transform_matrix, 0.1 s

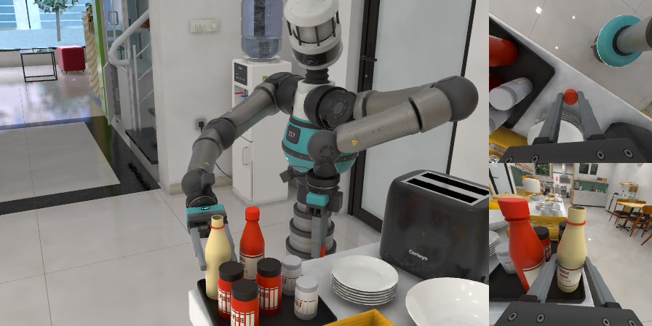R 463 365 79, 16 93 -34, 99 -16 0, 49. L 230 367 52, 0 0 -100, -79 -61 0, 27. Camera 770 1127 575, -41 -85 -34, -90 43 0
right matrix: 0.056 0.986 0.155 0.463 0.334 -0.165 0.928 0.365 0.941 0.000 -0.339 0.079; gripper: 0.049
left matrix: 0.609 -0.793 -0.002 0.230 -0.793 -0.609 0.000 0.367 -0.001 0.001 -1.000 0.052; gripper: 0.027

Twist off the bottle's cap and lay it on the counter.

right matrix: 0.057 0.986 0.156 0.464 0.333 -0.166 0.928 0.365 0.941 -0.001 -0.338 0.079; gripper: 0.043
left matrix: 0.610 -0.792 -0.002 0.229 -0.792 -0.610 0.002 0.368 -0.003 0.000 -1.000 0.028; gripper: 0.000
